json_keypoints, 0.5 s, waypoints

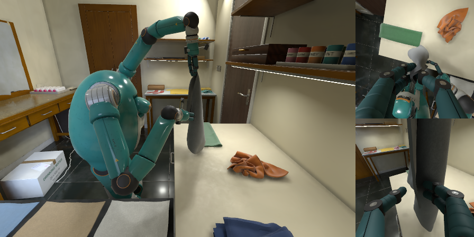R 396 -93 1045, 49 80 -34, 85 -53 0, 33, tips 0 -26 146, 12 25 147, -12 25 147. L 434 -61 1270, 15 14 -98, 7 -99 -14, 0, tips 0 4 145, 12 -5 147, -12 -2 145. Base. Camera 215 -911 1347, 15 92 -36, 99 -15 1
{"right": {"points": [336.7, -189.0, 1086.0, 373.4, -79.0, 1045.2, 418.6, -106.9, 1045.0], "thumb": [0.0, -25.6, 145.7], "index": [11.5, 24.7, 146.9], "middle": [-11.5, 24.6, 146.9]}, "left": {"points": [415.5, -78.8, 1387.4, 434.6, -71.3, 1268.8, 433.2, -51.5, 1271.5], "thumb": [0.0, 3.8, 145.3], "index": [11.5, -5.1, 147.1], "middle": [-11.5, -1.9, 145.4]}, "base": [0.0, 0.0, 0.000]}

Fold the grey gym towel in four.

{"right": {"points": [336.7, -189.0, 1085.9, 373.3, -79.0, 1045.1, 418.6, -106.9, 1045.0], "thumb": [0.0, -25.2, 145.8], "index": [11.5, 24.4, 147.0], "middle": [-11.5, 24.3, 147.0]}, "left": {"points": [415.1, -78.5, 1387.6, 434.3, -71.0, 1269.0, 432.9, -51.3, 1271.7], "thumb": [0.0, -23.9, 126.6], "index": [11.5, 19.9, 132.7], "middle": [-11.5, 17.3, 133.6]}}
